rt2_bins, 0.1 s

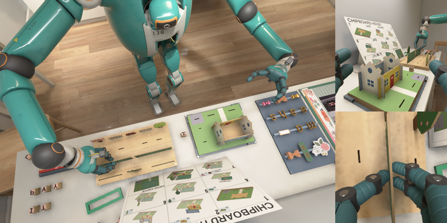R 493 -458 873, 19 30 -93, 95 -28 10, 0, tips 0 -10 146, 12 8 147, -12 7 148. L 552 200 949, 25 -95 18, -97 -26 -4, 105, tips 0 61 146, 12 -61 146, -12 -60 146. Base. Camera 651 -266 1524, -33 15 -93, 49 87 -3

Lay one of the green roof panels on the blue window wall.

0 128 128 129 128 128 128 255 128 133 126 128 124 127 128 124 126 128 128 128 128 128 128 43 128 128 128 128 128 128 128 128 128 128 128 128
